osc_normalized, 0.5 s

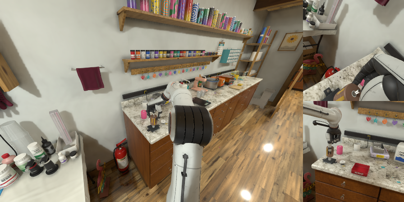R 615 -203 117, -1 0 -100, 84 55 0, 30, tips 21 31 176, 21 102 178, 9 62 104, -14 57 92, -30 56 83. Base. Camera 23 114 599, 80 -40 -45, -45 -89 0

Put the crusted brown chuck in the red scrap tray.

[-0.001, -0.002, 0.080, 0.000, 0.000, 0.000, 0.80, 0.005, 0.040, -0.010, 0.004, -0.033, -0.006, 0.001, 0.000, -0.042, 0.001, 0.004, -0.038, 0.001, 0.010, -0.033, 0.000, 0.000, 0.000]
